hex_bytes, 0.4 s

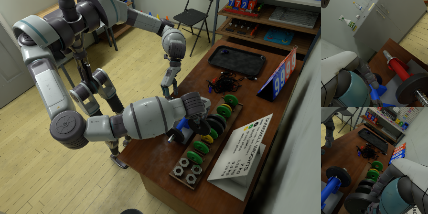R 116 812 616, 1 100 0, 58 0 82, 10, tips 21 42 153, 29 71 155, 7 72 154. L -3 876 844, 24 95 -20, 62 1 79, 26, tips 22 -35 153, 30 -81 154, 5 -82 155. Base. Camera 1090, -7 75 65, 100 9 0

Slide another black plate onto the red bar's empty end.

B8957C785800800800FFF8008008008008008008008008003D286199B7F78A77E7C9C800800800800800800800800800800800800
